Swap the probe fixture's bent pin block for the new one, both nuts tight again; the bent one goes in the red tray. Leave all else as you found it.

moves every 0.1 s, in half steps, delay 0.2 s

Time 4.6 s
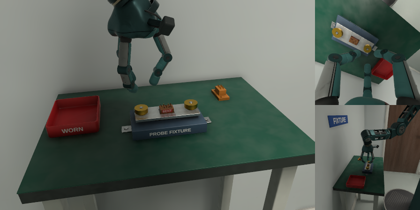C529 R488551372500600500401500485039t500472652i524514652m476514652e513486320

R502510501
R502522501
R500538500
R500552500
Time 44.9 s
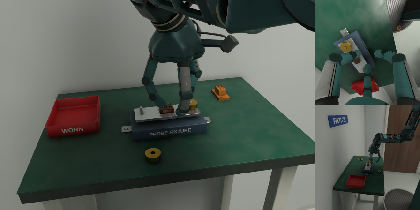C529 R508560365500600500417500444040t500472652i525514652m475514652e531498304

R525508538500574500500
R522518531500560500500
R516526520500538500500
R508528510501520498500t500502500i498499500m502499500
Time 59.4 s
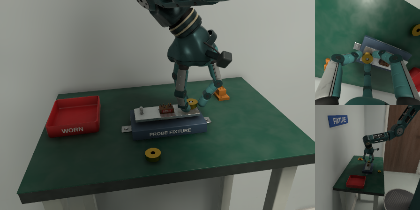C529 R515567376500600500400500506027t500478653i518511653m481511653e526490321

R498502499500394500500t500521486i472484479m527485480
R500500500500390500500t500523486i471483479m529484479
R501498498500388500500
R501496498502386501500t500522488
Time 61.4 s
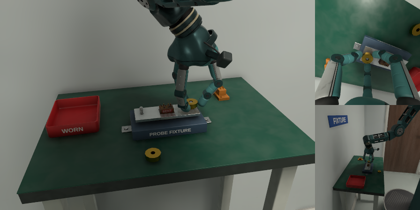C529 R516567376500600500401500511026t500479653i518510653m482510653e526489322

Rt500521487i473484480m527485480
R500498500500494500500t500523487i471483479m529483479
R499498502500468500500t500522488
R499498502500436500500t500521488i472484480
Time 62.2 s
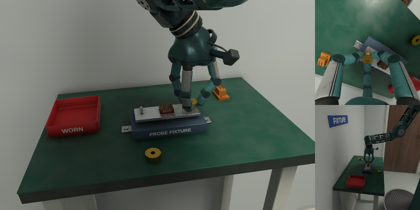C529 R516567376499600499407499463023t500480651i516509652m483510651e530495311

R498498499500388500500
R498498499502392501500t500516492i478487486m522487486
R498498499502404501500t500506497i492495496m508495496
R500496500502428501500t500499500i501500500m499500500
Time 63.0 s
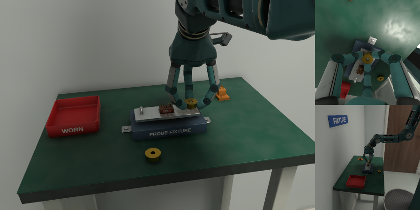C529 R516566377501600500501500400027t500478651i518511652m481511652e539500298

R499500502500612500500t500494500i506503499
R502500501499612497500t500496501i504502500
R502500501499610497500i502501500m498501500
R500500500498608499500t500501501i498499501m502499501
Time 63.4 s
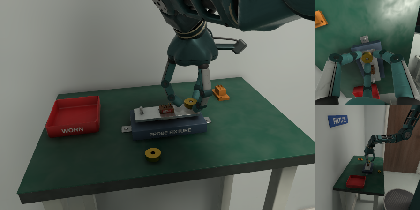C529 R515566376499600500427499432038t500473652i523513652m477513652e532497308

R500500500500596500500t500507500i493496500m507496500
R502498501500574500500t500512500i490494500m510494500
R500498500498514499500t500512500i490494500m510494500
R500500500498452499500t500504498i494496497m506496497
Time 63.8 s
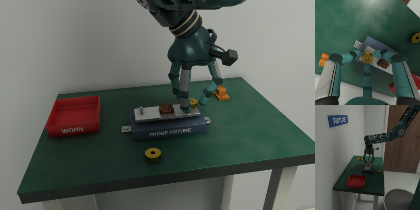C529 R515567376500600501400500500031t500476652i520512653m480511653e527490320

R498502499499412502500t500513492i481489488m518490488
R498502499500394500500t500522486i471484479m528484479
R500500500502390501500t500524486i471483478m530483478
R500498500502388501500
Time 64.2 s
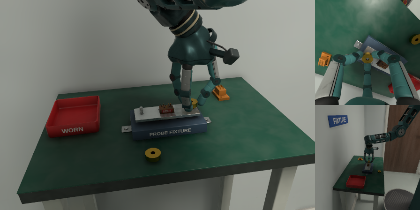C529 R515567376500600499407499463023t500479652i517510652m483510652e530495312

R498498499502386501500i472484480
R498498499502388501500t500517491i478487486m523487485
R498498499502402501500t500506497i492495496m508495496
R498496499503426499500t500499500i501500500m499500500
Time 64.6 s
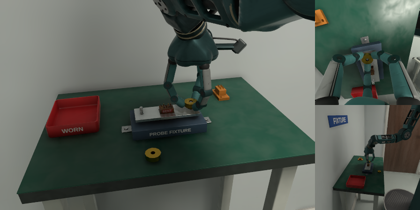C529 R516567376500600499465499406022t500480651i516509652m483510652e538500300

R498498499503486499500t500499500
R500498500502546501500t500499500i501501500m499501500
R500500500499586502500t500499500i501501500m499501500
R499500502500604500500t500495500i505503500m494503500
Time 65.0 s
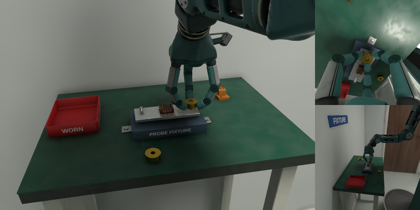C529 R516567376501600500495500400027t500478652i518511652m482511652e539500299

R499500502501610498500t500494500
R499500502501610498500
R499498502500612500500t500499500i502501500
R499498502500610500500t500502500i497498500m503499500
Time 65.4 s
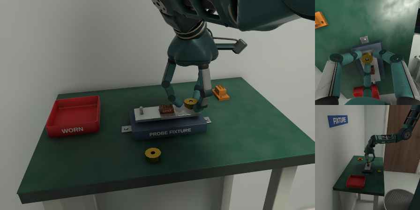C529 R515567376500600500427500432038t500472652i523513652m477513652e532497308

R499500502500596500500t500508500i492495500m508495500
R502500501498572499500t500511500i490494500m510494500
R502498501498514499500t500511501i491495500m510494500
R500498500500452500500t500499500i498499499m501499499
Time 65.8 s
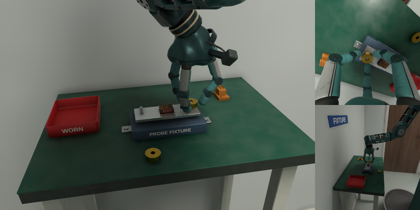C529 R515567376500600500400500500029t500477652i519511653m480511653e526490321

R498500499501412503500t500508495i485491491m513493492
R500502500499394502500t500518489i474485482m524486483
R500500500500390500500t500523487i471483479m528484480
R499498502503390499500t500524487i470483478m530483478
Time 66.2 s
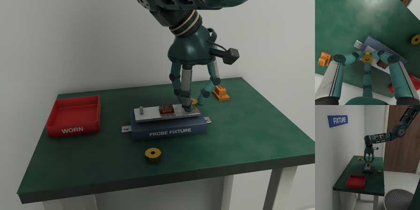C529 R515567376499600499407499463024t500479652i517510653m483510652e530495312

R499498502502388501500
R500498500502390501500t500518491i476486485m524486485
R500498500502404501500t500506497i491495496m509495496
R499496502502426501500t500499500i501500500m499500500
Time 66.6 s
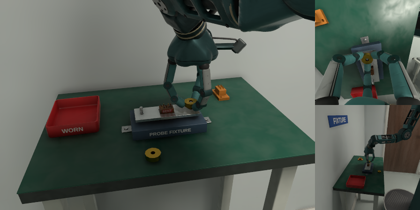C529 R516567376500600499465499406022t500480652i516509652m483510652e538500300

R499498502502486501500t500499500
R498498499500548500500t500498500i501501500m499501500
R498500499500586500500t500498500i501501500m499501500
R500502500500604500500t500494500i505503499m495503500
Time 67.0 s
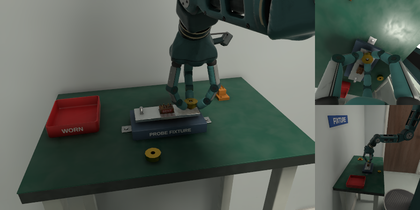C529 R516566376500600500495500400027t500478652i519511653m481511653e539500299

R500500500499610497500i506503499m495503500
R500500500499612497500
R502500501498612499500i502501500
R502500501500610500500t500502501i498499501m503498500
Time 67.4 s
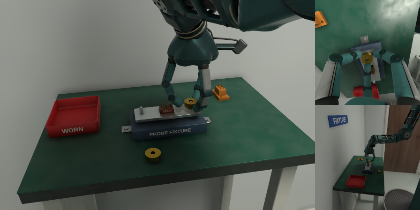C529 R515566376499600500427499431038t500472652i523513652m477513653e532497308

R500498500500596500500t500508501i493496501m508495500
R500498500498572499500t500511500i490494500m511494500
R502500501498514499500t500510500m507496500
R500500500498452499500t500507496i491495495m509495495
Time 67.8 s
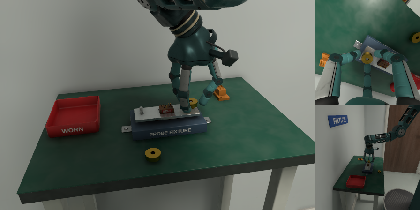C529 R515566376499600501400499500030t500477653i521512653m481511653e527490320

R498500499500412500500t500516491i479488486m521488486
R500500500500394500500t500524485i470482477m531482476
R500498500502390501500i471483479
R500498500502388501500
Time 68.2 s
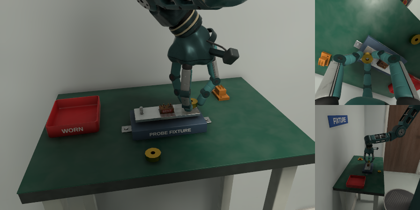C529 R515567376500600499407500463023t500480652i517510652m483510652e530495312

R500498500502388501500i472484480
R498498499502390501500t500518491i478487486m524486485
R498498499502404501500t500506497i492495496m509495496
R500498500502422501500t500499500i501500500m499500500
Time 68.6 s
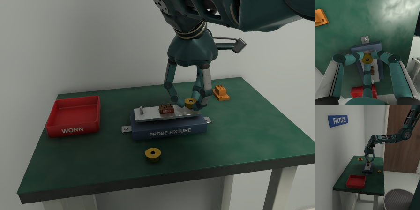C529 R516567376500600499456499410022t500481652i517510652m483510652e536499302

R499498502502454501500t500499500
R499498502t500499500i501501500m499501500
R500498500500498500500t500498500i501501500m499501500
Rt500494500i504502500m494503500
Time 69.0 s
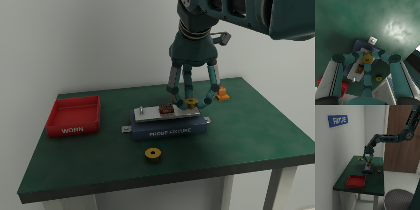C529 R515566377500600500512500401027t500478652i519511652m482511653e540500298

R500500500500500500500t500494500i505503499
Ri504502500
R501500498500504500500
R501502498500532500500
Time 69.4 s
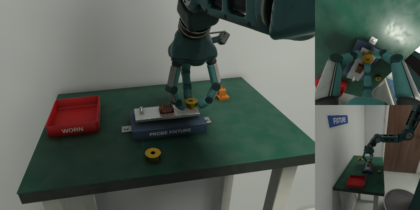C529 R515566377500600500512500401038t500473652i523513652m477513653e540500298

R501502498498564499500
R498500499498588499500
R499500502500604500500
R498500503501610498500
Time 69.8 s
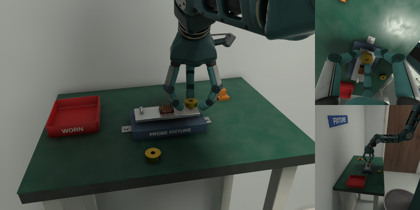C529 R516566376500600499488499401040t500472652i524514652m476514653e539500299

R499498502501610498500
R499498502500612500500
R499500502500610500500t500502500i498499500m503498499
R500500500500596500500t500507500i493496500m508495499
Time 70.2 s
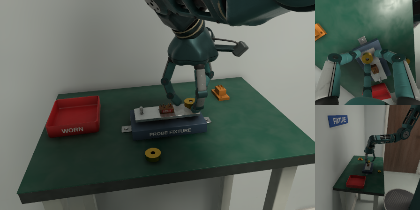C529 R516566376500600500415500448040t500472652i524514652m476514653e530495312

R500500500498574499500t500511501i490494500m511494500
R500498500497514501500t500511500i490494500m510494500
R500498500499452502500t500501499i497498498m502499498
R500500500502414501500t500509494i485492491m513492491
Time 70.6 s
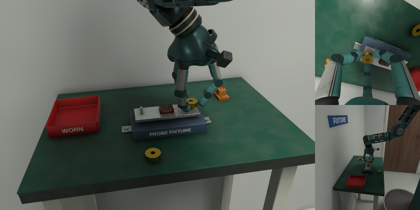C529 R515566377500600500400500507026t500479653i519511653m483510653e526490321

R500502500500394500500t500519488i475485482m524486482
R500498500500388500500t500523486i471483478m528484479
R502498501502388501500t500523487i472484480m527484481
R502496501502390501500i473484481
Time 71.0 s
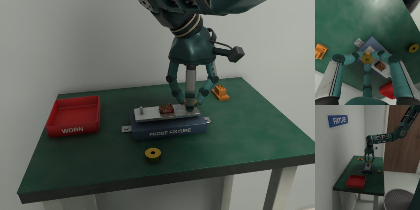C529 R515567376500600499412499453023t500479652i517510652m484509651e530495312

R502496501502392501500t500517492i479488487m520488488
R502496501502402501500t500506498i492496497m507496497
R501496503504426501500t500499500i501500500m499500500
R501498503503486499500t500499500
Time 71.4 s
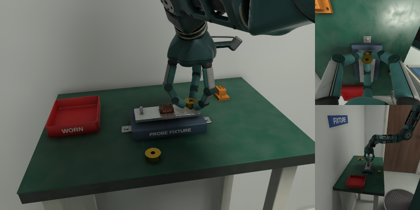C529 R515567376500600498484499401023t500479651i517510651m484509651e539500299

R499498502500548500500t500498499i501500499m499500499
R498500499500586500500t500498499i501501499m499500499
R500502500500604500500t500496500i503502500m498501500
R502500501498610499500m498501500
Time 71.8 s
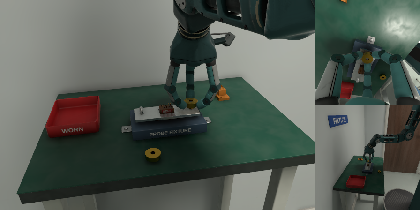C529 R515566376500600500488500401027t500477651i519511652m482511652e539500299

R502500501498612499500i503502500m497502500
R499500502500612500500m497502501
R499500502500610500500t500500501i499499501m500500501
R500498500498596499500t500506501i493496501m506496501
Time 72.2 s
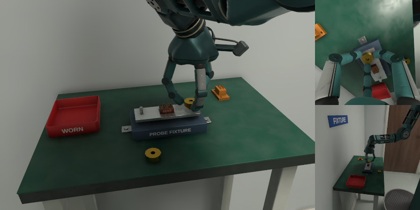C529 R516566376499600500414499448034t500474651i522513652m479512651e530495312

R500498500498572499500t500510501i491495501m510495501
R500500500500514500500t500511500i491495500m509495500
R500500500500452500500t500501500i498499499m502499499
R501502498500412500500t500510494i486492491m513493492
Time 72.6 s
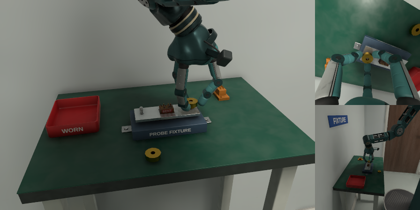C529 R515566377500600500400500507025t500479653i518511654m483510654e527490320

R501502498500394500500t500519489i474485483m524486483
R501500498500390500500t500526485i468482477m531482477
R502500501500388500500t500525486m530483478
R502498501502388501500i470483478
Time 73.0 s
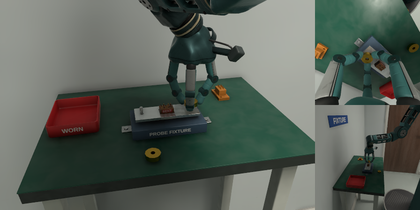C529 R515566376500600499417499445022t500480652i517510652m484509652e532497308

R502498501502390501500t500519490i477486485m523487485
R502498501502402501500t500507497i491495496m508495496
R501498503504426501500t500499500i501500500m499500500
R501498503503486502500t500499500
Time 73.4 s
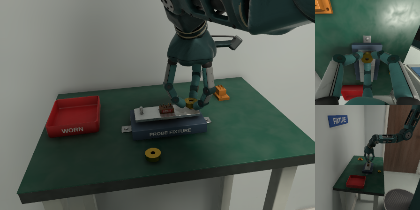C529 R515566376500600498483498401022t500479652i516509652m484509652e539500299

R501500503502546501500t500498500i501501500m499500500
R499500502500586500500t500498500i501501500m499500500
R499500502500604500500t500495500i506503500m495503500
R499500502500610500500t500494500i506504500m493504499
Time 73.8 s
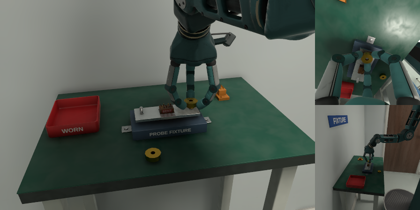C529 R516566376500600500480500402028t500477652i518511653m481511653e538500300

R499500502500612500500t500496500m495503500
R499500502500610500500t500499500
R500500500500608500500t500503500i496498500m503499500
R500498500498596499500t500509500i491495500m508495500
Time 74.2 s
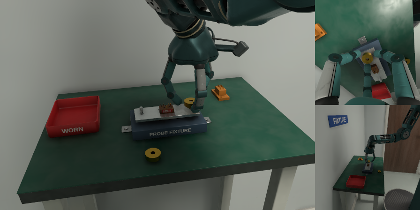C529 R515566376499600500414500449040t500471653i524514653m476514652e530495312

R500498500498574499500t500512500i489494500m511494500
R500500500500514500500i495497499
R500500500500452500500t500505497i491495495m508495496
R500500500499412502500t500515491i479488486m519489487
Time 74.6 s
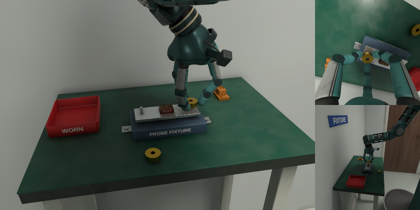C529 R515566377500600500400500507026t500479653i518511654m482510653e527490320

R500500500500394500500t500523485i469482477m528484478
R500498500500390500500
R502498501500388500500t500523487i471483479
R502498501502388501500m526485481
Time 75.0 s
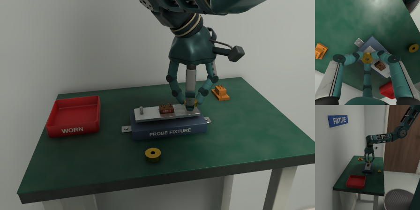C529 R515566376500600499417499445022t500480652i516509652m484509651e532497308

R502496501503392502500t500518491i478487486m520488487
R502496501502404501500t500506497i492495496m507496496
R501496503503426499500t500499500i501500500m500500501
R501498503503486499500t500499500m499500500
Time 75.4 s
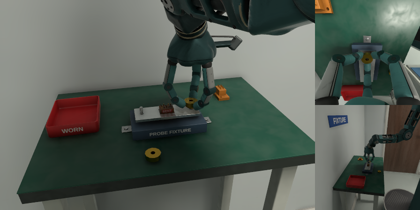C529 R515566376500600499483499401023t500480651i516510652m484509651e539500299

R500498500502546501500t500498500i501500500
R500500500500586500500t500498500i501501500m499500499
R500502500498604499500t500495500i505503499m496502499
R502500501498610499500t500494500i505503500m494503500
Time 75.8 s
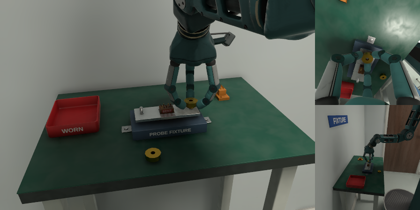C529 R515566376500600500480500402028t500477652i519511652m481511652e538500300

R499500502500612500500t500496500
R499500502501612498500t500499501
R500498500499608497500t500501501i498499501m501499501
R500498500500596500500t500507500i493496500m507496500
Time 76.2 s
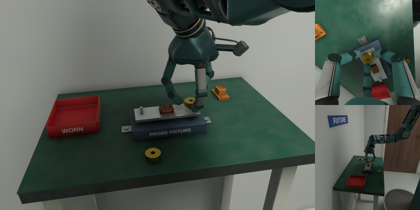C529 R515566376499600500414499448039t500471652i523513652m476514652e530495312

R502500501500580500500t500512500i489494500m510494500
R502500501498546499500t500512500i490494500m510494500
Rt500502500i499499499m501500500
R500500500499502502500t500508495i486492492m512493493
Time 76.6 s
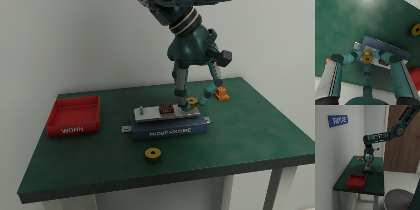C529 R515566377500600500401500512026t500479653i518510654m482511653e526489322

Rt500517489i475486482m524486483
Rt500524486i468482477m531482477
R500498500500494500500t500523487
R500498500500468500500m529483479
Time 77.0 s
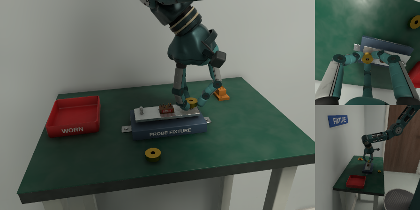C529 R515566377500600500401500514023t500480652i517510652m483510652e526489323

R500498500500436500500
R499498497502410501500
R499498497502396501500
R500498500502390501500
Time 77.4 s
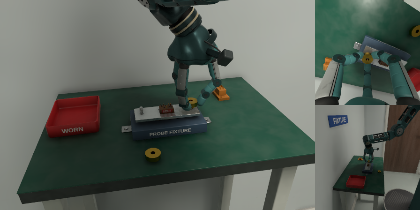C529 R515566377500600499402499482022t500481652i517510652m483510652e529493315

R501498498500390500500
R501498498502390501500
R501498498502392501500t500517491i476486485m523487486
R500498500502402501500t500506497i491495496m508495496
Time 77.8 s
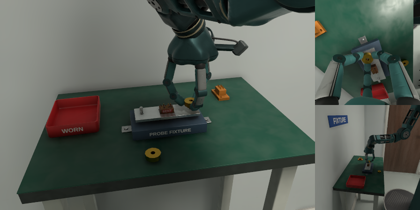C529 R515566376500600499446499416022t500481652i517510652m483510652e536499302

R500498500502426501500t500499500i501500500m499500500
R500498500502486501500t500499500
R500498500500546500500t500499500i501501500m499501500
R500500500500586500500t500498500i501501500m499501500
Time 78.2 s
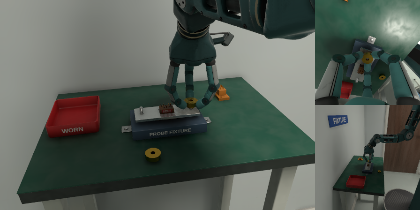C529 R515566376500600500504500400026t500479652i518510653m481511652e540500298

R500502500500604500500t500495500i506503500m495503500
R500500500500610500500t500493500i506504499
R500498500500612500500t500496500i505503499
R499500502500612500500i502501500m498501500
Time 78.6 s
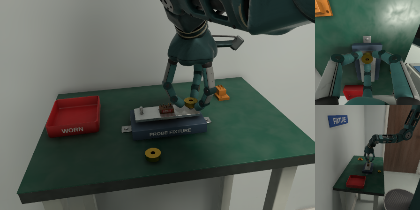C529 R515566376500600500443499418034t500475652i522512653m479512652e534498305

R499500502498608499500t500502500i497498500m502499500
R499500502498596499500t500508500i492495500m508496500
R502498501498574499500t500511500i490494500m510494500
R503498499500514500500t500511500i490494500m510494500
